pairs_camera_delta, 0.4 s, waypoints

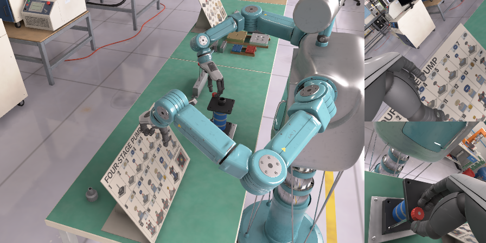R 141 -131 1444, 0 79 61, 54 52 -67, 30, tips 15 25 124, 24 69 125, 6 69 125. L -85 51 1032, 8 72 69, 79 38 -48, 44, tips 15 -6 124, 15 -87 125, 6 -44 74. Base. Camera 1783, 0 -79 -62

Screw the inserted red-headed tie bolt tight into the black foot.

R: position x=+0 y=+9 z=+3 rotation rx=+0.8 ry=-38.1 rz=-29.2 grip=+1 thumb thumb_x=+0 thumb_y=+0 thumb_z=+0 index index_x=+0 index_y=+0 index_z=+0 middle middle_x=+0 middle_y=+1 middle_z=+0 | L: position x=+0 y=+0 z=+0 rotation rx=+0.1 ry=+0.0 rz=+0.0 grip=-1 thumb thumb_x=+0 thumb_y=+0 thumb_z=+0 index index_x=+0 index_y=+0 index_z=+0 middle middle_x=+0 middle_y=+0 middle_z=+0 | base forward=+0 left=+0 turn_left=+0.0
